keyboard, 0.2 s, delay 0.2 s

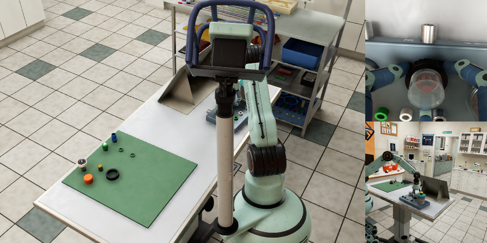R 231 1170 1542, 1 100 0, 90 -1 44, 50, tips 0 -33 146, 29 16 146, -29 16 146. Base. Camera 1225, 0 64 76, 100 0 0

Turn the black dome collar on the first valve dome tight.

> e22 x15
